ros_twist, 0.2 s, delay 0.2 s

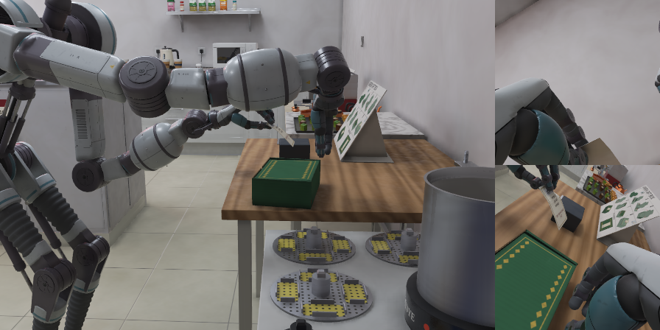R 930 2 199, 0 -1 -100, -7 100 -1, 16, tips 21 40 153, 30 76 155, 6 76 154. L 724 225 229, 90 11 -42, -41 -11 -91, 0, tips 22 -49 152, 30 -64 155, 6 -65 154. Base. Camera 1109 -1326 492, -27 93 -25, 96 28 -1

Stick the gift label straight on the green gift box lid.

right_twist: {linear: {x: 0.000, y: 0.000, z: 0.000}, angular: {x: 0.00, y: 0.00, z: 0.00}}
right_gripper: {position: 0.016}
right_thumb: {thumb_x: 0.000, thumb_y: 0.000, thumb_z: 0.000}
right_index: {index_x: 0.000, index_y: 0.000, index_z: 0.000}
right_middle: {middle_x: 0.000, middle_y: 0.000, middle_z: 0.000}
left_twist: {linear: {x: 0.082, y: -0.223, z: 0.003}, angular: {x: -0.08, y: -0.01, z: -0.07}}
left_gripper: {position: 0.000}
left_thumb: {thumb_x: 0.000, thumb_y: 0.000, thumb_z: 0.000}
left_index: {index_x: 0.000, index_y: 0.000, index_z: 0.000}
left_middle: {middle_x: 0.000, middle_y: 0.000, middle_z: 0.000}
cmd_vel: {linear: {x: 0.000, y: 0.000}, angular: {z: 0.00}}
